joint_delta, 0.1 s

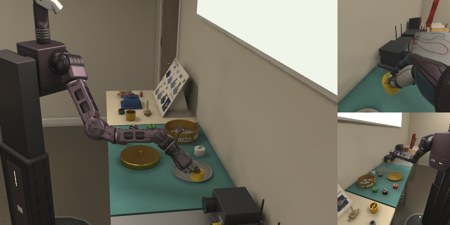R joints -15 40 58 70 6 -45 92, 219 -764 119, 60 -39 -69, -54 -84 1, 2, tips 13 28 105, 13 49 106, 6 37 57, -8 35 51, -18 34 46. Torso joints 819. Base. Camera -813 -1424 883, 72 57 -40, 64 -77 5

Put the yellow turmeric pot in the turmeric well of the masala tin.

R504495498523494481503498t501506499i501494499m500500501r500500500l500500500 B500500500
